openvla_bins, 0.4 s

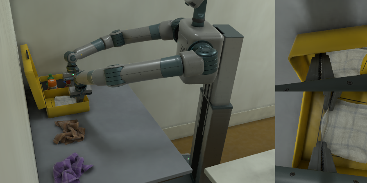R -407 29 1984, 4 95 32, -92 16 -37, 3. L -366 83 1892, -20 61 76, -92 15 -37, 4. Base. Camera 1045, 4 -87 -49

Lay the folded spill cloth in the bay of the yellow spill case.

128 129 129 127 129 127 72 128 129 129 128 128 127 71 128 128 128
